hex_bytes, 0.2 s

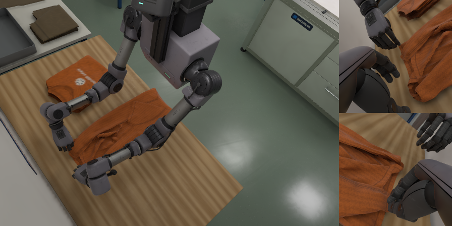R -307 1295 579, 1 100 -1, 57 -2 -82, 0, tips 14 42 124, 21 52 125, 5 50 126, -11 51 122, -29 52 109. L -178 1243 406, -4 100 3, 72 5 -69, 54, tips 15 -12 124, 24 -82 125, 5 -82 125, -14 -82 121, -36 -83 109. Base. Camera 1362, 14 84 53, 99 -16 0

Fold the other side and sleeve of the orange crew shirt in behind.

80084081A800800800FAD7F677A81D80D88B82480087F8127EF87F80D7F685680C8008008008008008006E6800800800800800800800800800800800800800800800800800800
